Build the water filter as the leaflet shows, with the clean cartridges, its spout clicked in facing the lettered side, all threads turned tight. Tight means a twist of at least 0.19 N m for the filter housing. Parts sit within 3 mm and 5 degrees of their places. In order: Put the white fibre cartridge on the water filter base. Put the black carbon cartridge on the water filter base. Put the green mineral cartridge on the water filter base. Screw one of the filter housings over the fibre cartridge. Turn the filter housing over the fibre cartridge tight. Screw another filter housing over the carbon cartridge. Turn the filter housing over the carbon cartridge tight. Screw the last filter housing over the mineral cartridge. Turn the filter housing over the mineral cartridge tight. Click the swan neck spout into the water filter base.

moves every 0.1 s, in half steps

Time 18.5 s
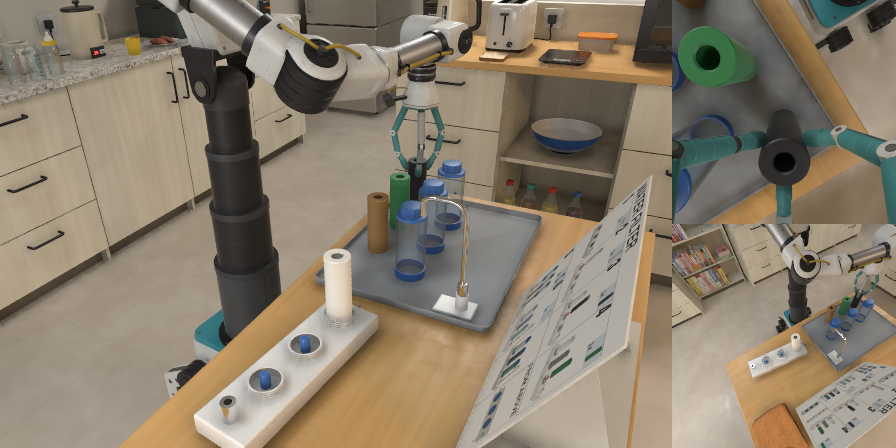C529 R544624541500600500506500600037t500475699i522513699m478512699e488552471

R497470502
R496442500
R490412499
R481400495500502500500
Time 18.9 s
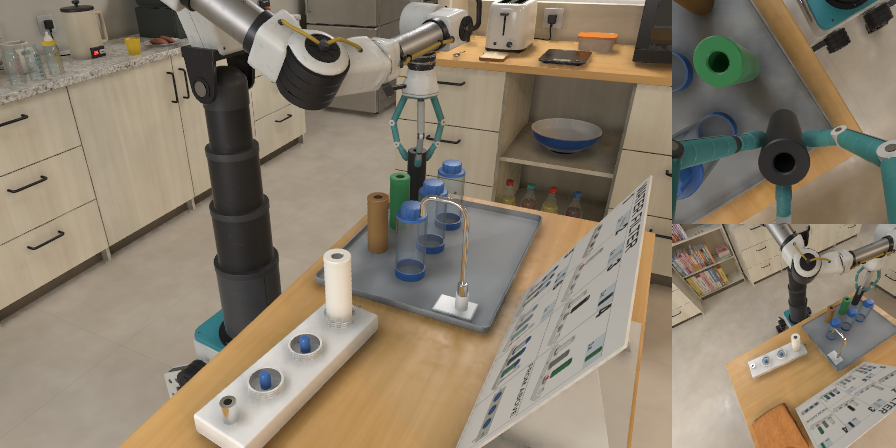C529 R543616541500600500506500600037t500475699i522513699m478512699e490550469

R467396492
R455400488e509460462
R441408480498502501500e507450449
R430416473e505436436
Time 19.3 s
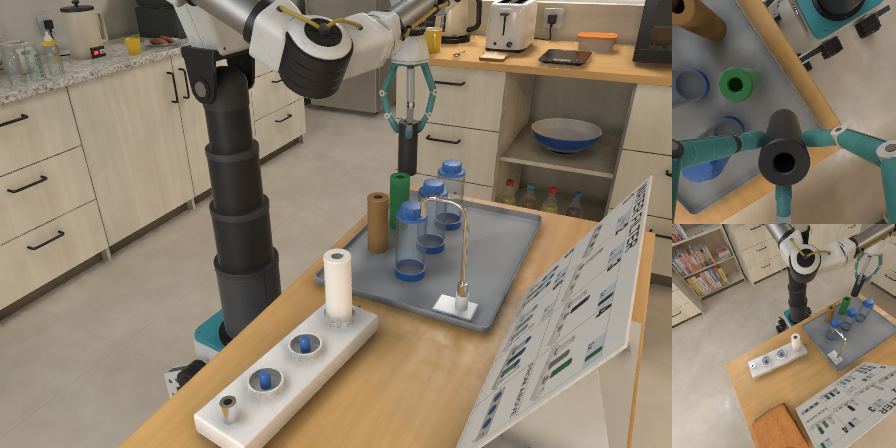C529 R536599539501600501507499600037t500475699i522513699m478512699e491543463

R414428463498504501500m512494496e495430423
R404438453e484434416
R392450442e465454411
R387460430e452452405
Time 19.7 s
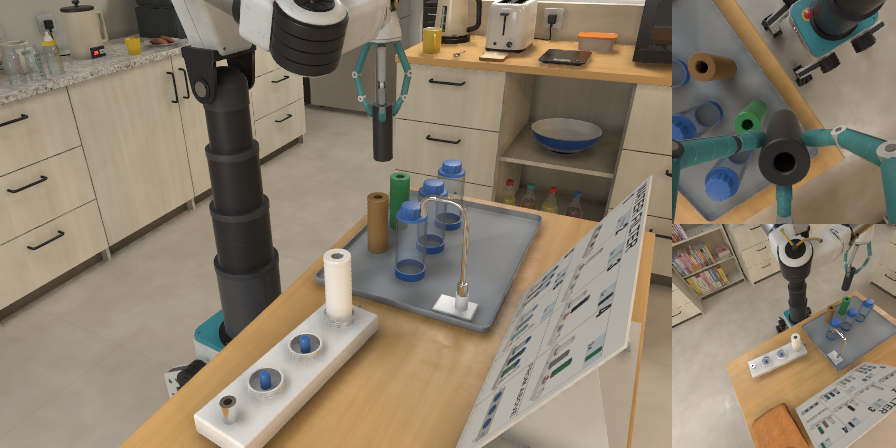C529 R520587530502600500509500600037t500475699i522513699m478513699e489532449

R385472418500502504500e433460398
R384480409e414470393
R387492398
R393498389499502503500
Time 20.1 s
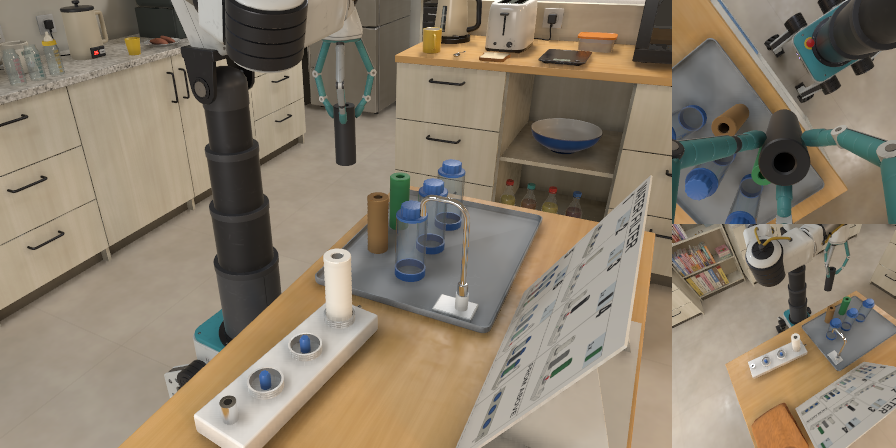C529 R500583514501600500509499600037t500475699i522513699m478513699e475526430

R404506381
R411512374499504503500
R423516366
R435520362
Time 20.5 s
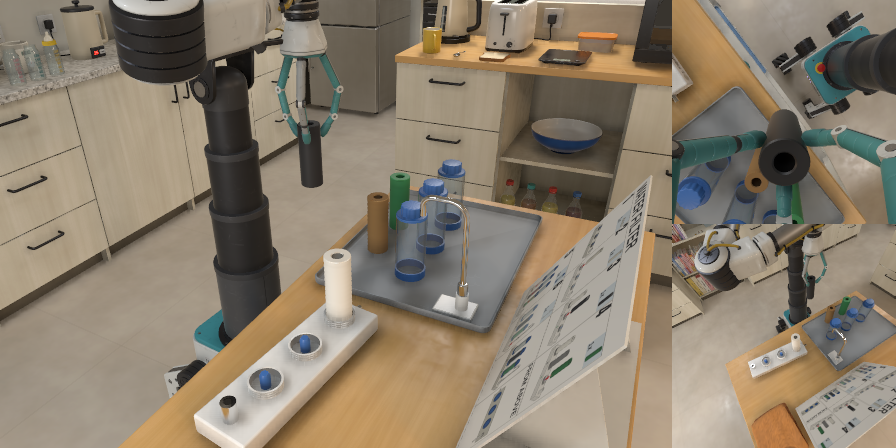C529 R484586491500600501511499599037t500475699i522513699m478513699e445524412

R447524359498502501500e295452447
R459526356e304456470
R473526352
R484528351498502501500
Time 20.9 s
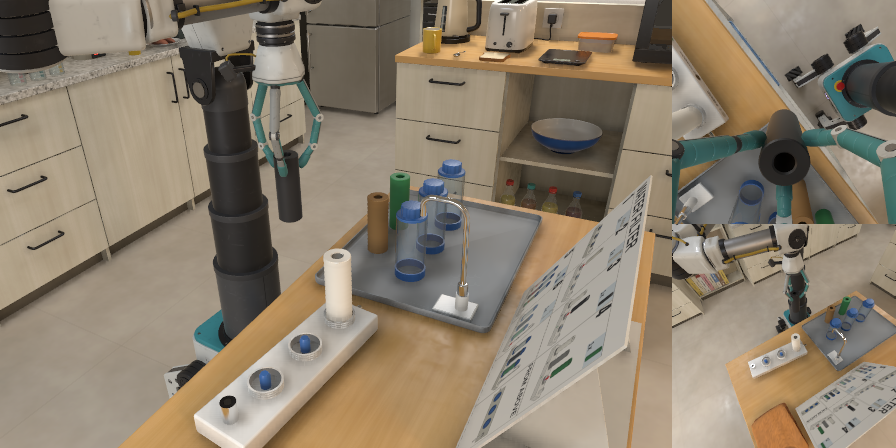C529 R476590465500600501512499599037t500475699i522513699m478513699e411517405

R495530349
R504532348497502499500
R515534348497502499500m511492497
R525534352
